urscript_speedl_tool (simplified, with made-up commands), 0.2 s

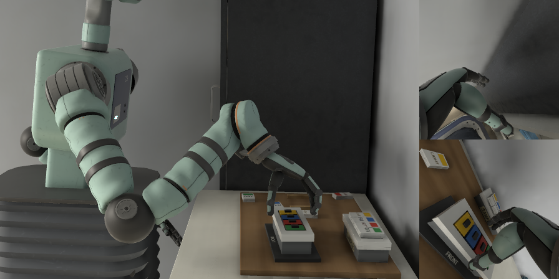R 163 363 1114, 3 94 -34, 100 -3 0, 70, tips 11 -3 104, 17 80 105, 3 79 105. L -103 627 1660, 59 51 -62, -34 -54 -77, 81, tips 13 10 103, 18 -89 104, 3 -89 105. Base. Camera 1301, 0 20 98, 100 0 0

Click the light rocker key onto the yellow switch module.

right: speedl(in_tool([-0.001, 0.000, -0.004, 0.00, 0.00, 0.00]), a=5)
right: rq_move(35)
right: set_thumb([0.002, 0.005, 0.000])
right: set_index([0.000, 0.000, 0.000])
right: set_middle([0.000, 0.000, 0.000])
left: speedl(in_tool([0.000, 0.000, 0.000, 0.00, 0.00, 0.00]), a=5)
left: rq_move(0)
left: set_thumb([0.000, 0.000, 0.000])
left: set_index([0.000, 0.000, 0.000])
left: set_middle([0.000, 0.000, 0.000])
set_base([0.000, 0.000, 0.00])
